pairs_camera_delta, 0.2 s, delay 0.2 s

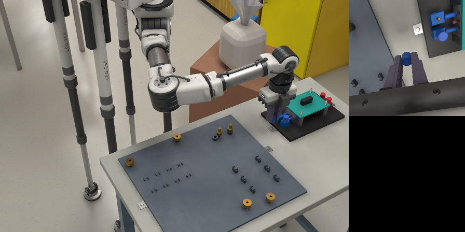R 321 3 1431, 0 75 66, 90 -28 33, 16. Base. Camera 1038, 0 -75 -66

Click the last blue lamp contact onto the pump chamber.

position x=+42 y=-36 z=+57 rotation rx=+0.1 ry=-2.5 rz=-2.7 grip=-16 | base forward=+0 left=+0 turn_left=+0.0
